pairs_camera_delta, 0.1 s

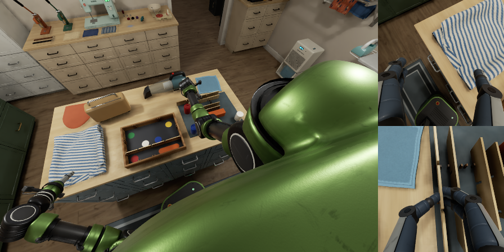R 80 -233 1046, 54 35 77, 32 76 -57, 0, tips 0 -8 144, 12 8 146, -12 7 146. L -602 298 621, -48 29 82, 29 -84 47, 126, tips 0 75 145, 12 -74 147, -12 -74 147. Base. Head -34 60. Camera 845, 0 -49 -87

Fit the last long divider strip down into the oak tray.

R: position x=-2 y=-14 z=-29 rotation rx=+0.0 ry=+0.0 rz=+0.0 thumb thumb_x=+0 thumb_y=+24 thumb_z=-15 index index_x=+0 index_y=-21 index_z=-11 middle middle_x=+0 middle_y=-20 middle_z=-11 | L: position x=+0 y=+0 z=+0 | base forward=+0 left=+0 turn_left=+0.0 | head pan=+0.1 tilt=+0.0
